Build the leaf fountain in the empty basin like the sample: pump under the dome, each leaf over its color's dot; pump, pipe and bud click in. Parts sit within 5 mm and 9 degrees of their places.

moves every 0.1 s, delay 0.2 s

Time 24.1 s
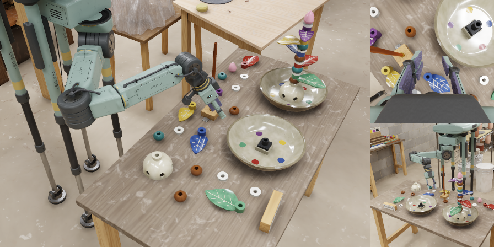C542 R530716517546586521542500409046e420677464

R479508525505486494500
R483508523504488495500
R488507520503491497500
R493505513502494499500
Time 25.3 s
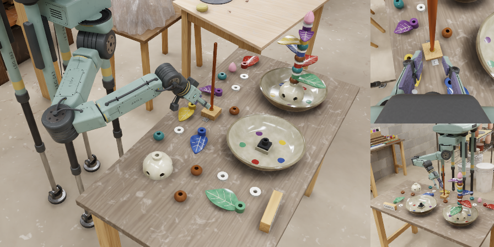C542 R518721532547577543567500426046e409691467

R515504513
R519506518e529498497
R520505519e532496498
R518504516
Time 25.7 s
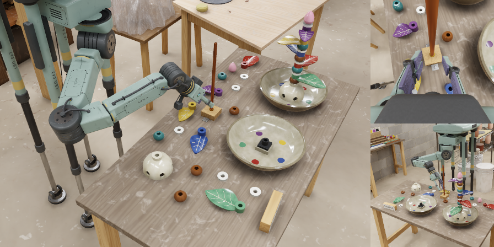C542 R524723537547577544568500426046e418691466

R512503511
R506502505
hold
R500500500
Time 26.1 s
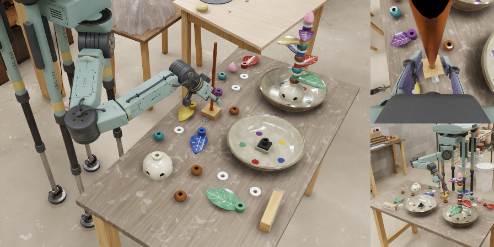C542 R530724542547577543568500426046e427691465

R500499500500500500460
R500500500500500500460
R500500500500500500460
R500500500500500500460
R500500500500500500464
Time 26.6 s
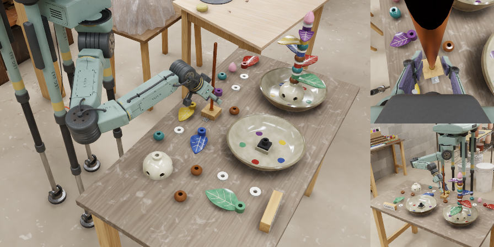C542 R530724542547577543567500426040e427691465

hold
hold
hold
hold
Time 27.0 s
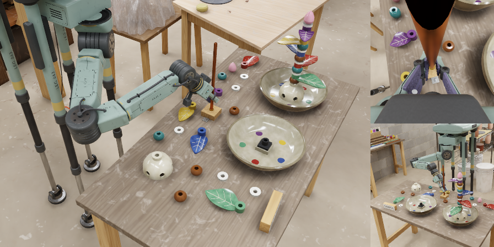C542 R530724542547577543567500426011e427691465

hold
hold
hold
R500490500
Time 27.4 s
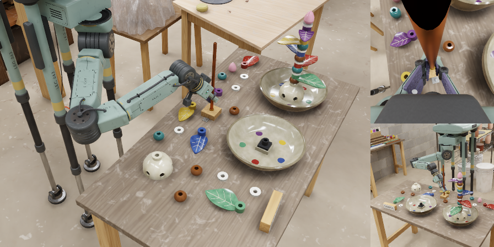C542 R530724542547577544567501426010e427691466

R501480498499500499500
R506473492499499500500
R513469483499498500500
R519472476e509484498
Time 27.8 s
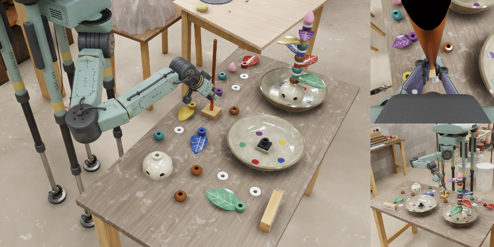C542 R530719542547577543568500426010e428687465

R525478470e510488499
R528483466500501499500e510494500
R531486464500502499500e514495501
R532489465500503499500e515493501
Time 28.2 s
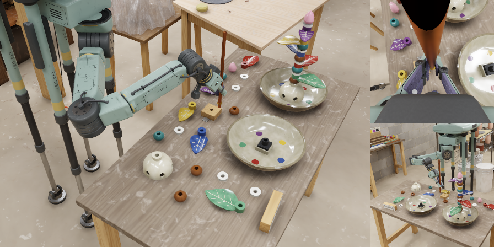C542 R539707530546577544569500428010e433682464

R534491466e519493502
R535494466499502500500e521493503
R534498466
R534500466
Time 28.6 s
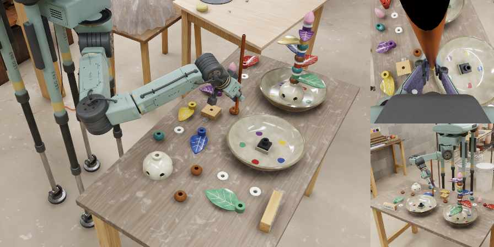C542 R554703514547577543567500426010e442679465

R532503467
R527504470500500499500e520497506
R522504475
R516503481499500499500
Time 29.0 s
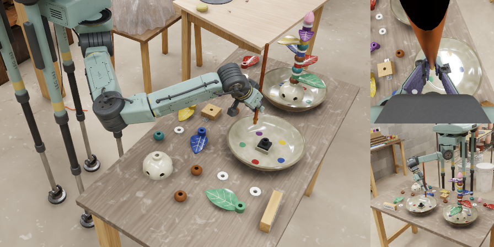C542 R568703500547577543567501426010e453679468

R510503488
R505502495
R501500499500500500500
hold
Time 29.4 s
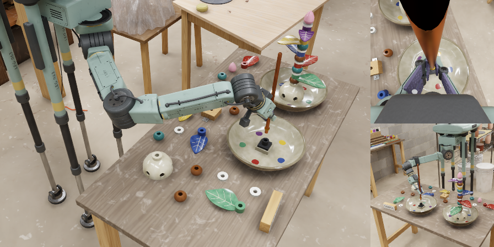C542 R574705492548577543567500426010e457678470

hold
hold
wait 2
R500508499
R500516499
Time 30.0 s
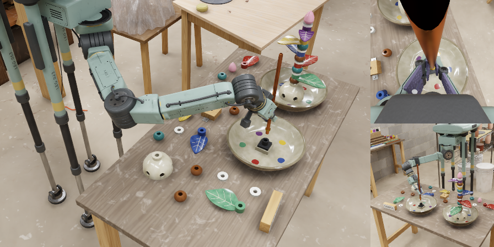C542 R574704492548577543567500426010e457678470

R499516499
R499512500
R500508500
R500507500
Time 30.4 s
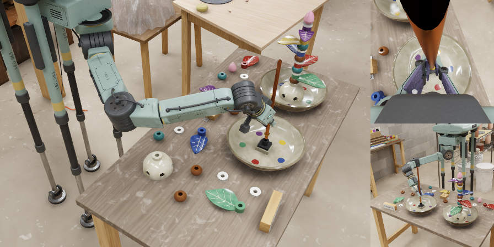C542 R574711492548577543567500426010e457682470

R500507500
R500507500e499501500
R500508500e500501500
R500508500e499502500
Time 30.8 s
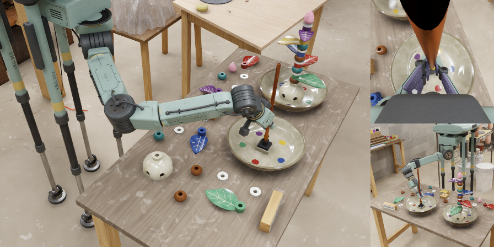C542 R574714492548576543567500426010e456684470

R500507499
R500505499
R500506499
R500508500
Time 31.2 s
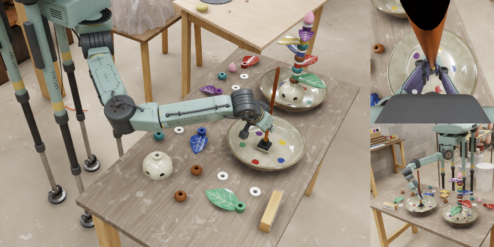C542 R574716492548576544567500426010e456685471

R500510500
R500511500
R500511499
hold
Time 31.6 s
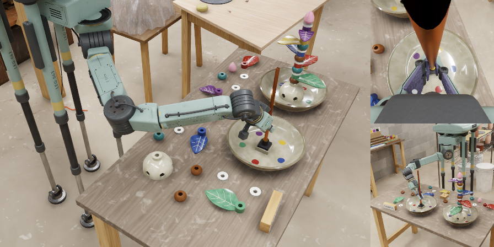C542 R574717492548576544567500426010e456686471

hold
R500506499
R500502499
R500499499
R500497500
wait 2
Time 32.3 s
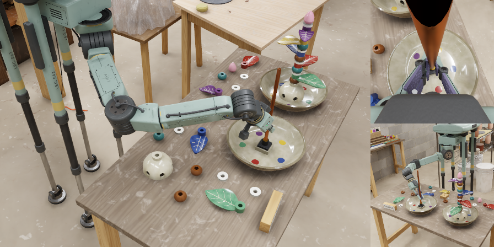C542 R574717492547576544567501426010e456686471

R499497499
hold
hold
R500499500500500500500
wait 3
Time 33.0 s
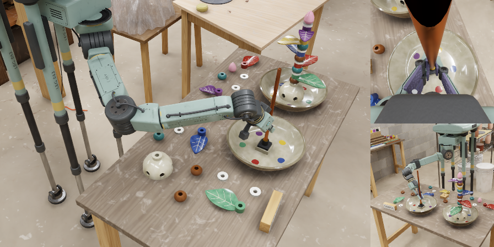C542 R574717492547576544567501426010e457685471

hold
hold
hold
hold
R500500500500500500530
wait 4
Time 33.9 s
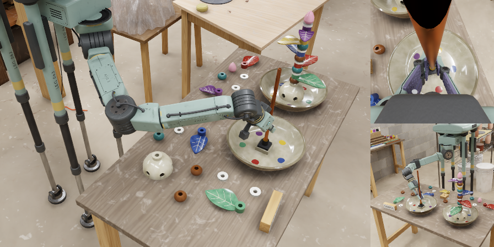C542 R575717492547576544567501426022e457685471

hold
R498499499
R491496493499500499500
R483493485
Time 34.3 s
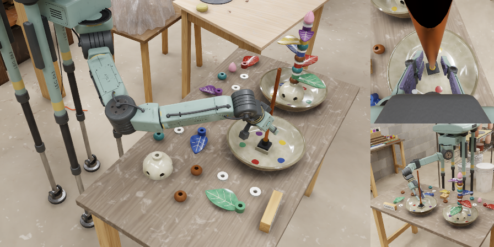C542 R574717492547576544567501426040e456685471

R472493480499501501500
R463494478499502502500e466498490
R455496480499502501500e458501490
R451500485499501501540e454503492
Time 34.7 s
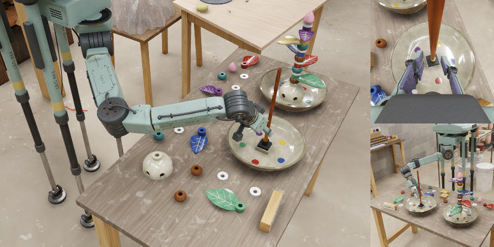C542 R565714485548577542566500425040e445685467

R448503488500500501540e452506495
R448503491500499501540e453509499
R447503492500499501540e452510502
R449504492500500501540e452509505
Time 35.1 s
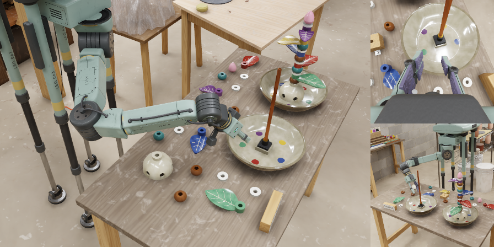C542 R543714479548578540565499424049e423688465

R447505492500501502540e454506507
R447505492499500502540e455506510
R449505492499499502540e458506512
R449506492499499503532e459505514
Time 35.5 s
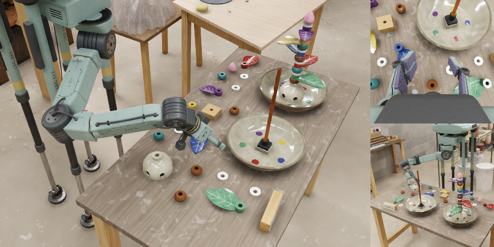C542 R519716475548579538564499423083e402692468

R448507492499498503500e461505516
R449509492e464506518
R450512491500497502500e464507520
R456515491e471507519
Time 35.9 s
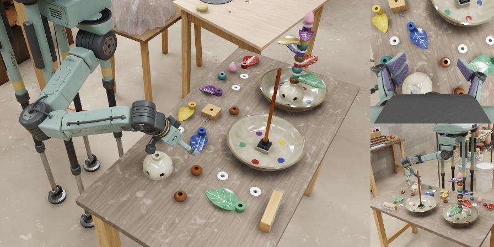C542 R497718472545581537565499424118e384695476

R465516492500498501500
R476515493
R486511495500499501500
R494506497
